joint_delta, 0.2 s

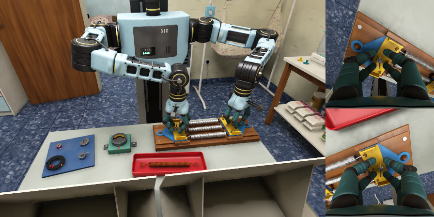R joints 93 12 -103 92 92 -78 -166, 426 25 42, 0 0 -100, -40 -92 0, 14, tips 18 -15 131, 19 15 131, -19 15 131, -19 -15 131. L joints 78 64 -86 111 82 -86 162, 441 267 41, 0 0 -100, 41 -91 0, 13, tips 19 15 131, 19 -15 132, -19 -15 131, -19 15 131. Torso joints 651. Base. Camera 997 -133 535, -81 15 -56, 19 98 -1

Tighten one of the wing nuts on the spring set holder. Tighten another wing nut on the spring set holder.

R501500500512499499532501t500500500i500500500m500500500r500500500 L500507500518500499491500t500500500i500500500m500500500r500500500 B500500500
